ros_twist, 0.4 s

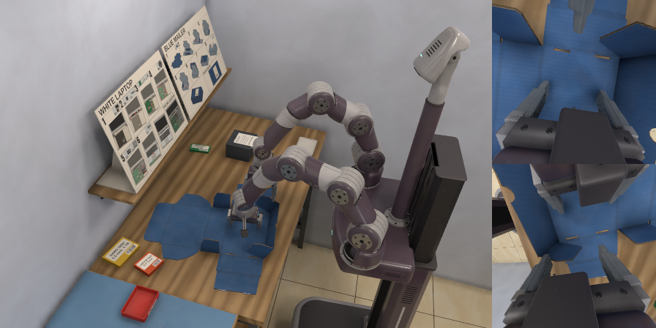R 423 -110 888, -3 0 -100, 100 1 -3, 91. L 460 -18 819, 1 -41 -91, -100 -2 0, 94. Base. Camera 259 1304 2174, 12 -77 -62, -98 -19 4

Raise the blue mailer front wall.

right_twist: {linear: {x: 0.063, y: 0.001, z: -0.019}, angular: {x: 0.00, y: 0.00, z: 0.00}}
right_gripper: {position: 0.090}
left_twist: {linear: {x: 0.001, y: 0.001, z: 0.000}, angular: {x: 0.00, y: 0.00, z: 0.00}}
left_gripper: {position: 0.094}
cmd_vel: {linear: {x: 0.000, y: 0.000}, angular: {z: 0.000}}
